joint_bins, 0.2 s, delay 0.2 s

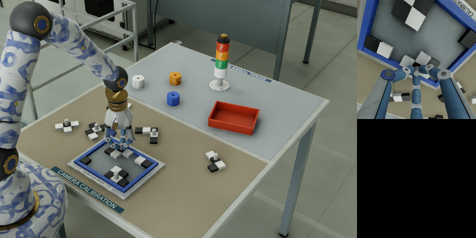R joints -23 31 -19 115 14 36 -105, 472 49 37, 1 -2 -100, -17 98 -2, 11, tips 0 -14 147, 13 7 147, -11 6 147. Torso joints 497. Base. Camera -196 -884 985, 57 57 -60, 72 -70 2

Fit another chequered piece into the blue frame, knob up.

128 128 128 128 128 128 128 42 128 125 129 131 130 129 124 131 129 128 128 128 128
